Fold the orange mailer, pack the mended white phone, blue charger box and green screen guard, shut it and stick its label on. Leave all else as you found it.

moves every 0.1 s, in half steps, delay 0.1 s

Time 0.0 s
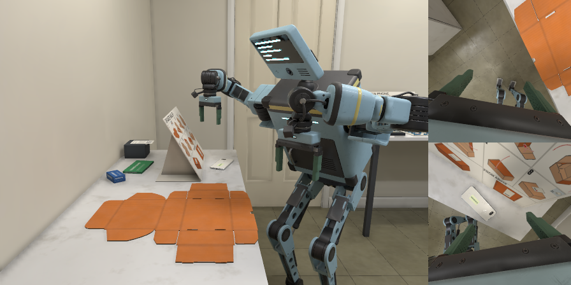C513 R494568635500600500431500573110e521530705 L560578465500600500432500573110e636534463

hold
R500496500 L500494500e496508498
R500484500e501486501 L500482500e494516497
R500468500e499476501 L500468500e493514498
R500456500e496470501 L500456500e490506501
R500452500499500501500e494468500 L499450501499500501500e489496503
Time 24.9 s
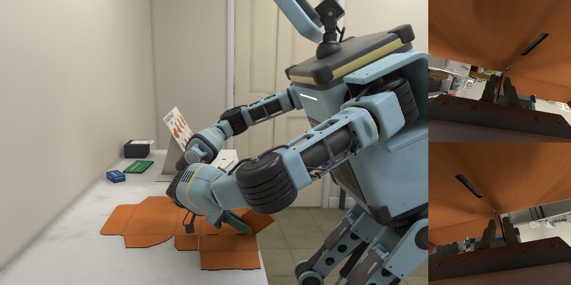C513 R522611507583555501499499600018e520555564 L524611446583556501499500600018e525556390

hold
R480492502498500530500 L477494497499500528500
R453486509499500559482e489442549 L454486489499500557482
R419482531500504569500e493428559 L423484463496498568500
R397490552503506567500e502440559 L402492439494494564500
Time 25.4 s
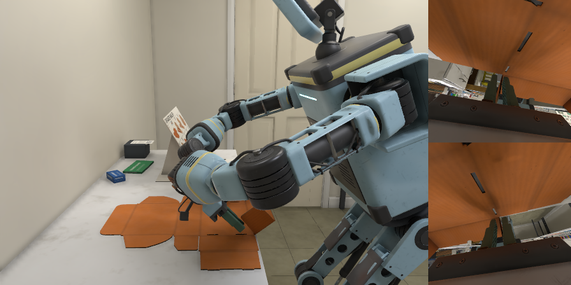C513 R516609509565576501499499600006e518549569 L517609444566575500499501600005e525552386

R383490565503508564500e509450558 L386492427496492562500
R385492571503508561500e516460560 L387494426496492559500
R391498568502508562500e523468558 L391498433497492564500
R405512560500508561500e526484553 L406510443497492564500
R443532536501506538500 L443530466499494542500
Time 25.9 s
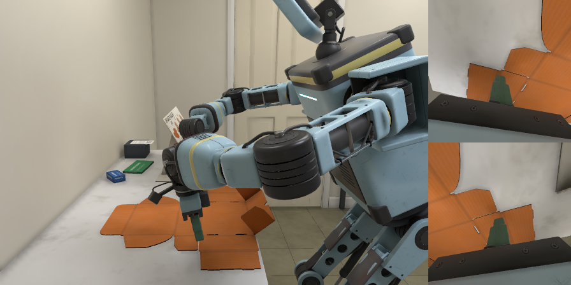C513 R486608526512599500508499600000e522537585 L488608426513599500491501600000e530541371

R481552512500502514500 L482552490
R499550499 L497550500500500503500
R501534499 L501534501
R503516500 L503516500
hold
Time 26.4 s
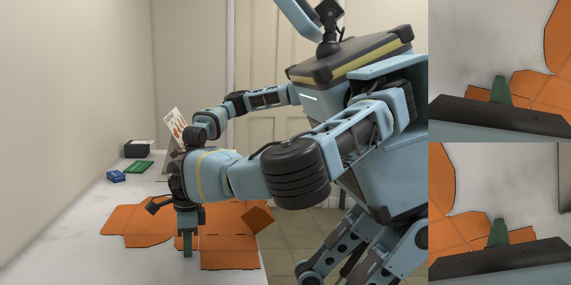C513 R481616529500600500510500600000e524540588 L483617423500600500489500599000e533544368

hold
R499506487 L501506516
R493504476 L497504528
R493504476 L497502528
R497504489
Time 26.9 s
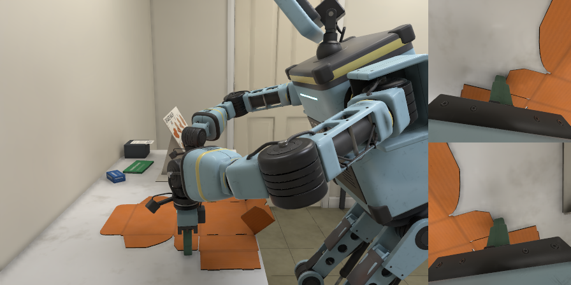C513 R481616527500600501510499600000e523540586 L483617426500600499489501599000e532544370

hold
hold
R499494493499500473500 L500494508502498473500
R500484492500500445500 L500482508503500445500
R500478489494496436500 L498476513508504437500
R505476485487492440500 L502474517515508441500
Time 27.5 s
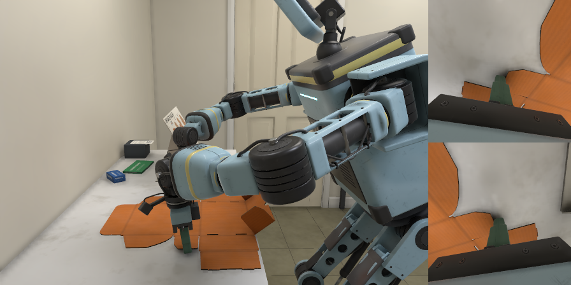C513 R480615527519598502510496599000e520541579 L483615426519598499489503599000e527544377

R505474479465478461500 L502472523536520463500e479504542
R501474472438464487500e507512513 L499474528562534490500e506506494
R501478466426476513500e526516561 L499478534573524516500
R504482458429500527500e545524590 L502484542570500530500
R504488449443524536500 L502490551556476538500
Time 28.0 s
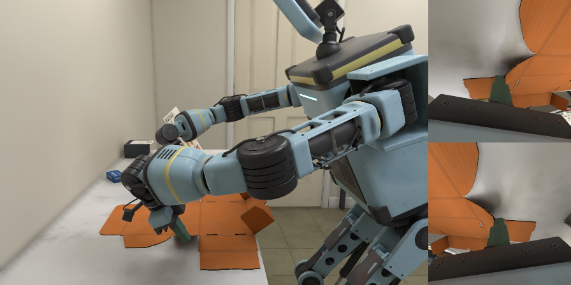C513 R480608523543587476491531595000e519544576 L482608430543587526507469595000e525546381

R501490455458542540500 L501490544540460542500
R502484456477540536500 L501484541522462537500
R502484459494526525500 L499484540504472527500
R500494453511512514500 L498494547488484514500
R498510446523504506500 L497510555476494504500
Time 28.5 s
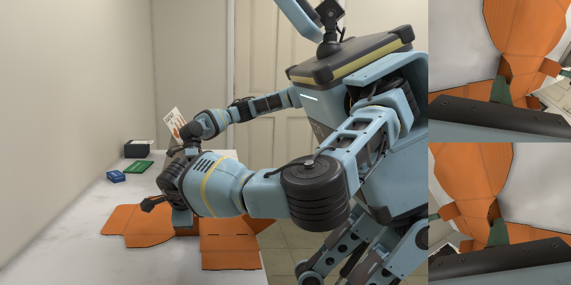C513 R481605511504583444499556583000e531548595 L482605441503583556500444583000e540550364

R500522442530502502500 L499522559472500499500
R503530445528500501500e453488425 L499530557472502499500
R502534448523500500500 L500534550479500501500
R502534451511500500500 L500536547487500501500
R502526468 L502528534
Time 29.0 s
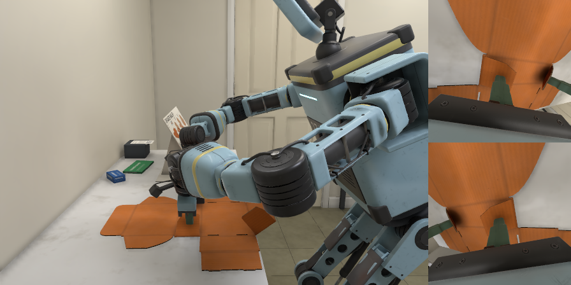C513 R480610498501593463499537593000e521546579 L482610455500593537499463593000e530550377

R502512487501500501500
R500490500 L500490503e496490498
R500470506 L500470497
R497446525507500499500 L499446476493500498500
R496428545518500499500 L502428453480500500530
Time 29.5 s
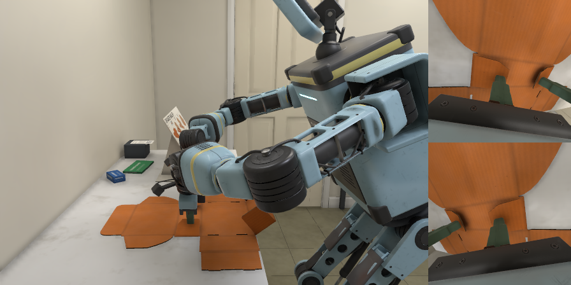C513 R481611494500594467499533594000e520546576 L482611459500594534499466594000e527550380

R499430557530498494500 L505416439474520505500
R499442559538498485540 L516412432473548509540
R499464542537496475540 L535422444473572509540e502438476
R502486517530496471540 L554440467474586508540e499450487
R504498504520498478540 L547464485483566505540e499468493
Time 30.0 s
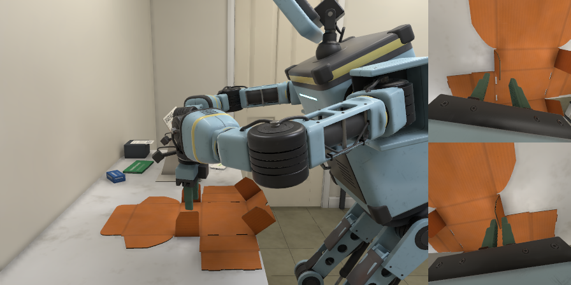C513 R480595506510599492499508600018e516534574 L486590445500599513529487595050e527535374

R504500502509500489528 L523486495491530503540
L506496497497508500532
hold
hold
R503522500502500487500e498506483 L521502502499526501500
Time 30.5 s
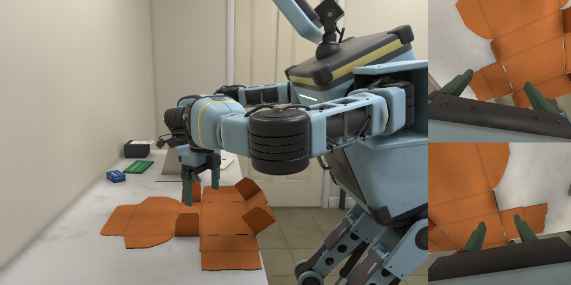C513 R481595507521598500499500600060e514533568 L492586443500600505556496583110e527531373

R508548500502500468500 L552500505494560506500
R513564499502500456500 L569500506493580507500
R514564500502500456470 L572498506494586508500
R511552500501500463500 L572498506493586507500
R508536500501500475460 L571498504493584507500e504490493
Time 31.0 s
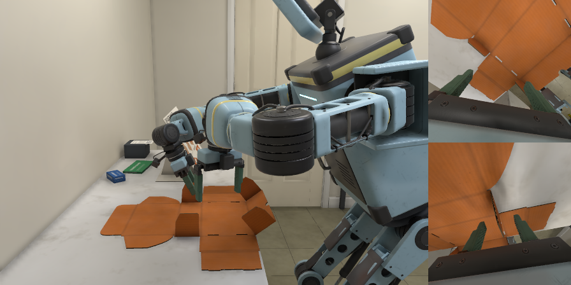C513 R483606507547588501499499600058e513542555 L505586444497600501590502543110e528531370

R504518502500500489460 L551498504494560506500
R501506501500500497471 L521500502499526501500
L504502502
hold
hold
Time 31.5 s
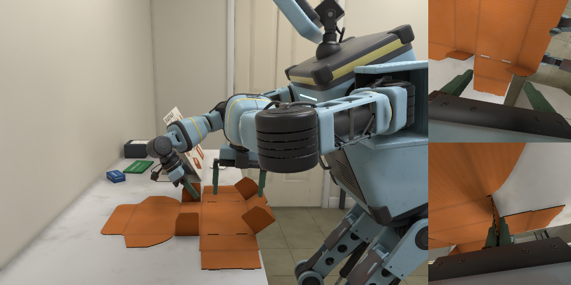C513 R484611507557582501499500600003e514546547 L515585445493600500600507501110e529530369

hold
hold
R500500500500500514500
R503498500501500530500
R506496500498502538500
R507496502498500541500e506474575
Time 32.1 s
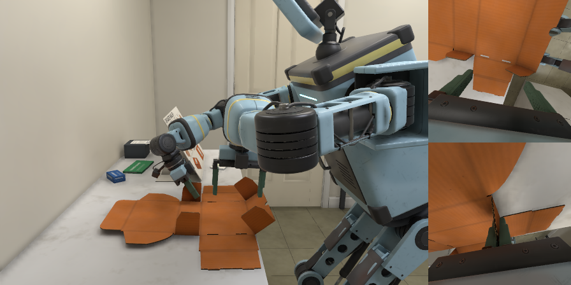C513 R484611507549587502499499600002e514544554 L515585445494600500600506501110e529530369

R508496500499500548500
R510496499499500557500
R513498499497498564500
R516498499496498565500
R518498499497498566500
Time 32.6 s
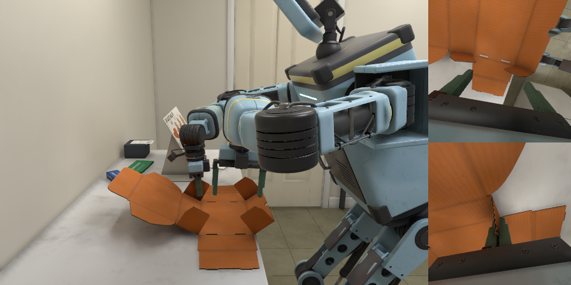C513 R487610507504600501500499600002e517538573 L515585445494600500600506501110e529530369

R517500498499498559500e508498523
R509500497499498537500
hold
R497500500
hold
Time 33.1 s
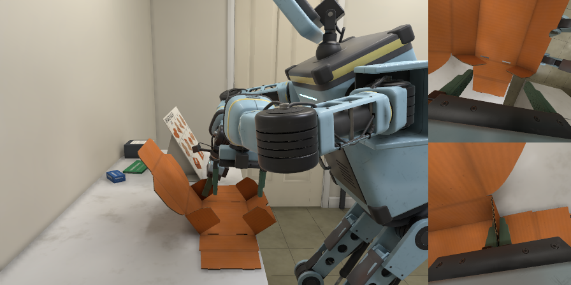C513 R490610507465594500499500600002e519537579 L515585445494600500600506501110e529530369

L500504500
L501524504
L503540506500502503500
L500538503500502511500
L496526501501500516500
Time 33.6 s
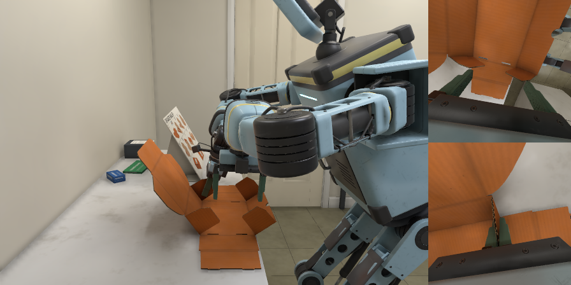C513 R490610507465594500499500600002e519537579 L516590446493600500600507501110e529532370

L483514500500500511500
L469512499
L463520499500500500500
L468526498500498494493
L482528498500498489500
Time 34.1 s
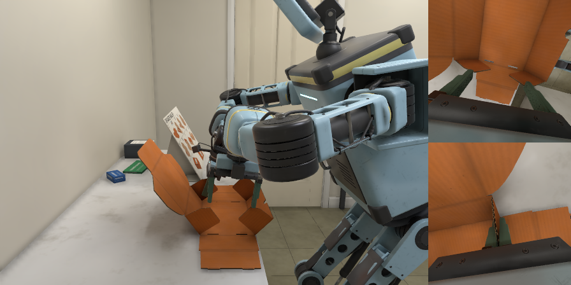C513 R490610507465594500499500600002e519537579 L510593446487599500599513500109e529534371

L494526500500500486494
hold
hold
hold
R500498500500502503516
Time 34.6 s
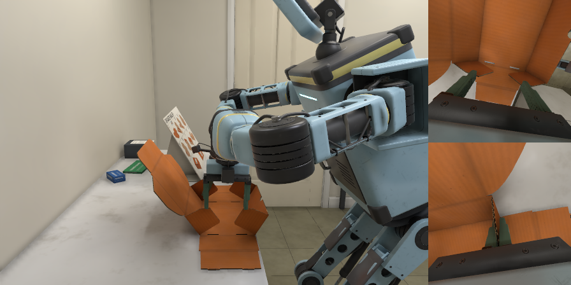C513 R490610507465594500499500600002e519538579 L508595446497600500600503500096e528535372

R503494500500502503522
R511474500
R521444502500500500500
R544412505500500497500e501452518 L506516497
R561398514500500494476e505442526 L507520499499500501483
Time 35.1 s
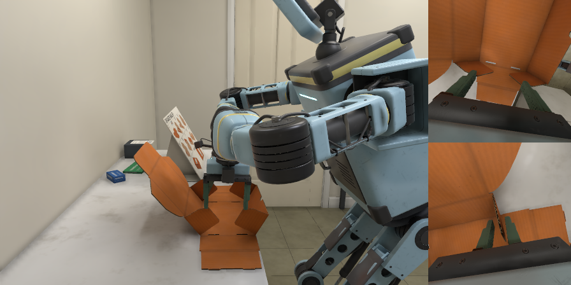C513 R493604507464593500500500600024e519535580 L508595446496600500600504500096e528535372

R554434551502500482500e524458554 L510524499
R538488594502502468500e549482586 L510524499500500500476
R527528632502502453500e573496610 L508526500500500497500
R522546653501500449500 L506524500500500497485
R514556645495500466500 L507528499499500493500
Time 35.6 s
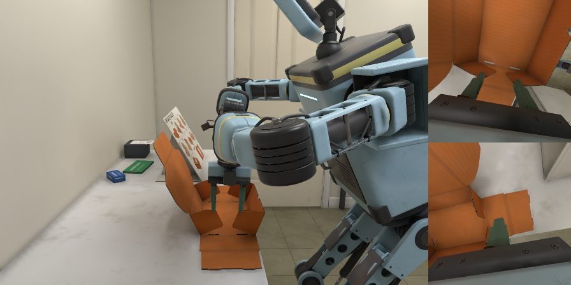C513 R506593525485599501500499600000e528526598 L509597446496600500600504500063e528536372

R505556618493500487500 L507526499500500492486
R500538569
R498512524
hold
hold
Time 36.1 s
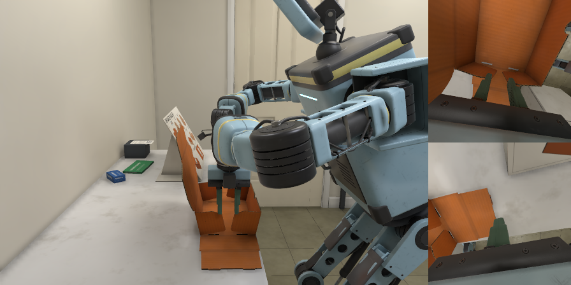C513 R508603549501600497500503600000e546530614 L509599446499600500600501500034e528537372

hold
hold
hold
R496500498
hold
hold
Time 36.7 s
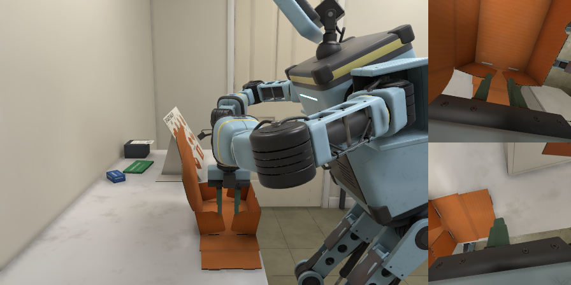C513 R507603549500600497500503600000e545530614 L509599446499600500600501500034e528537372

hold
R500542503503512500500
R498580504506520500500e485528484 L504516499500498497500
R500574503506514500500
R499544501503506500500
R500522500
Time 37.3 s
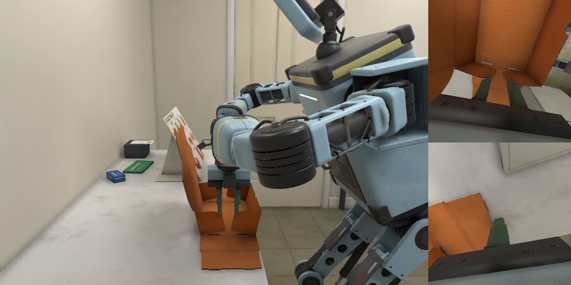C513 R507614550500600500509500600000e543534611 L509599446500600500600500501034e528537372

hold
hold
R502504487
R500502477
R500502477
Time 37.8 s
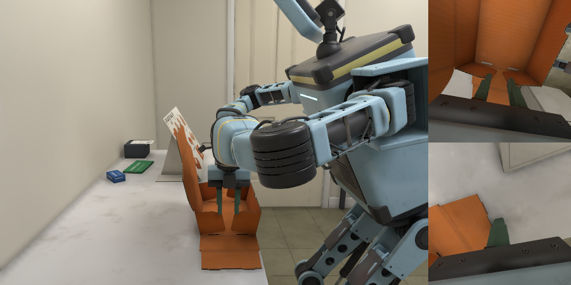C513 R507616549500600501510499599000e542535611 L509599446499600500600501501034e528537372

hold
L504516499499500499500
hold
R499502493499500496500
R499494493499500473500
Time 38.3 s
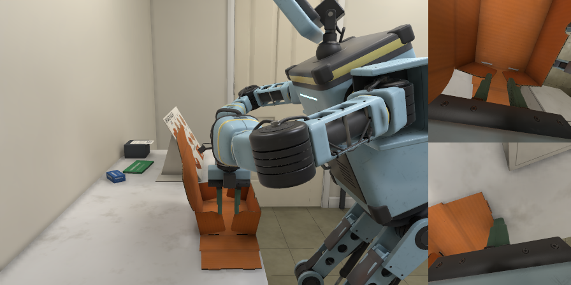C513 R507617548500600501510498599000e541536609 L509599446499600500600501501034e528537372

R500482492498500449500
R500472489494496436500
R500466486487488437500
R499462482467474463500e483500483
R496462479446466493500
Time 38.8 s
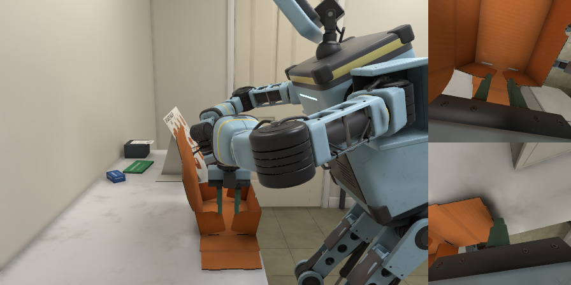C513 R507612547541591499505499600000e532537601 L509599446499600500600501501034e528537372

R498466477444482517500
R499472473453504532500
R501476472465524542500
R501474469474534548522
R502466470479530539500
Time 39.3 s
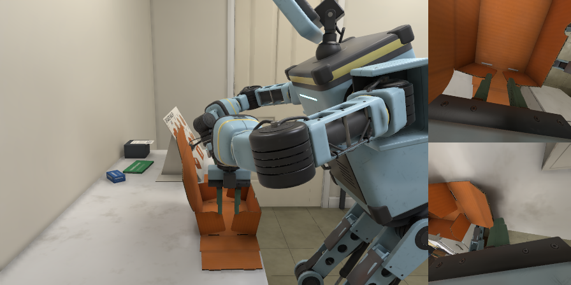C513 R507604541526590466494537593000e544535612 L509599446499600500600501501034e528537372

R501458472483520525540
R499458465483510511500 L503522497
R498464455480502502528e497492500 L503526497500500497492
R498474443480500500500 L503532497
R498484438482500498510 L503534497500500497485e501512504
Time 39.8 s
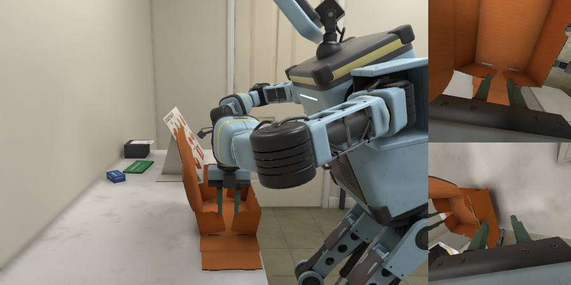C513 R507595534500587450500550587047e554533619 L509599446499600500600501501034e528537372

R501496432484500498500 L503534497e501508501
R502506426489500500496 L503530497500500497491
R502520424 L503532497
R502530426504500502485 L503524500
R500536436520502506500
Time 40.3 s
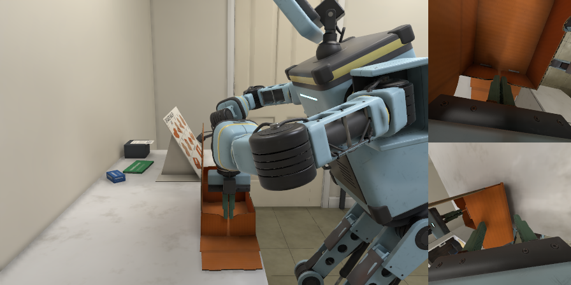C513 R507593514500579439500561579060e545537612 L509602446500600500600500501003e528538372

R497536448535506513504
R494550456545510521500 L503524500500500497500
R491566464548512526500e428512408
R493502498497500497500e503500503 L493504498501500499500
hold
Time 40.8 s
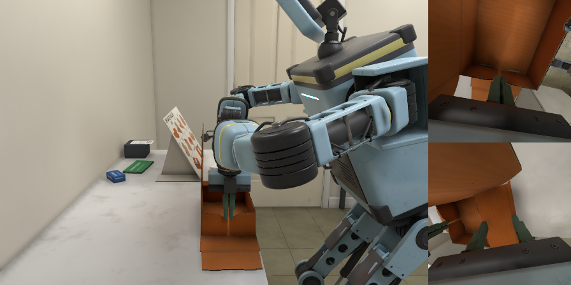C513 R507596505484594471499530595053e527534595 L509602446498600499600502501003e528538373

R490502504 L494504500
hold
hold
hold
L501508499499500499500
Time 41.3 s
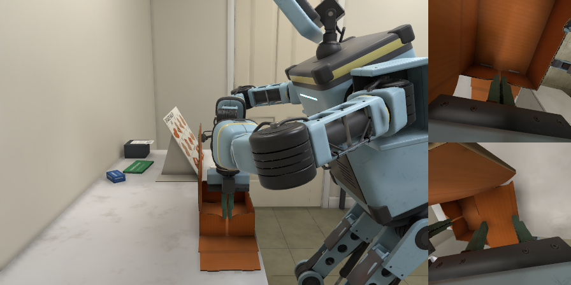C513 R506595505491591460499540592052e531535600 L509602446499600500600501501003e528537372

R501508501497500500522
R501508507496500498500 L501514499
R501512510490498498523 L501520499
R501520504479498498500 L501520499
R502526496470500498492
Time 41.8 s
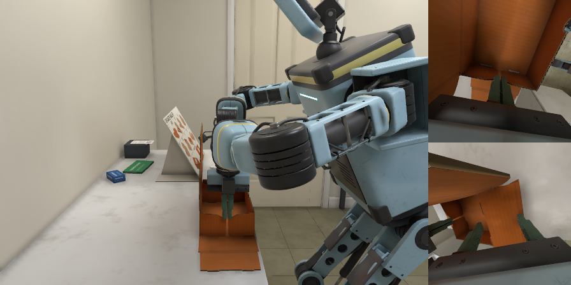C513 R506595506491590458499542591074e533536602 L508602446498600500600502501002e528538373

R500524480
R501524466494500497488
R499524462508500500500
R501526469514502503500
R500520480508502503500
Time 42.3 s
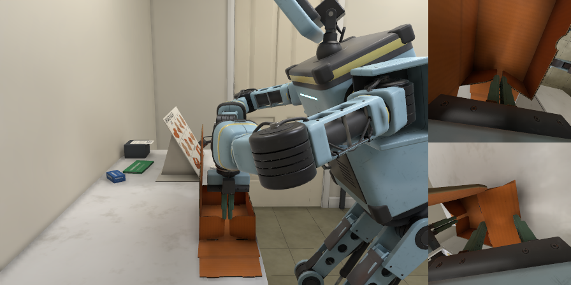C513 R506599504491587451499549587058e534539602 L509603446498600499600502501004e528538373

hold
hold
hold
hold
hold
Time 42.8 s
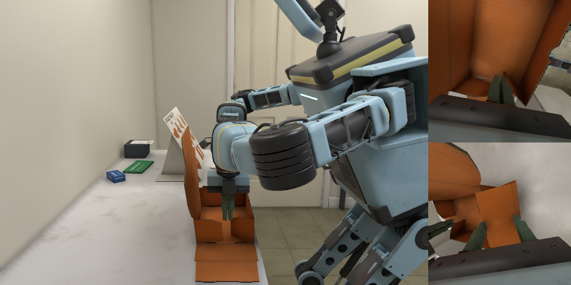C513 R506600502489589455499545589058e531540598 L509603446499600499600501501004e528538373

hold
L497480500500500500514
L496452493
L490452460501502499500
R500510500 L487476429501504499500
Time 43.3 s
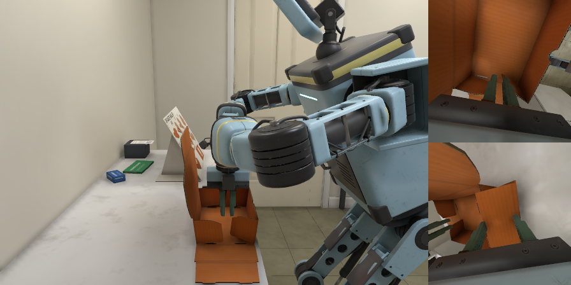C513 R506600501490588455499546589058e531540599 L508598445499600499600501501018e528536372

L490492443501504499500
L498500477
hold
hold
hold
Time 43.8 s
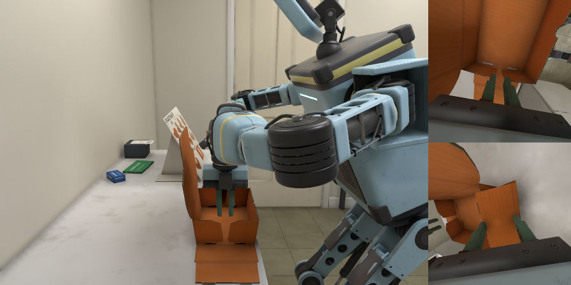C513 R506600501489588454499546589058e532540599 L507595435500600500600500498018e534533364

hold
L497502500
hold
hold
hold
L503516494500500500517
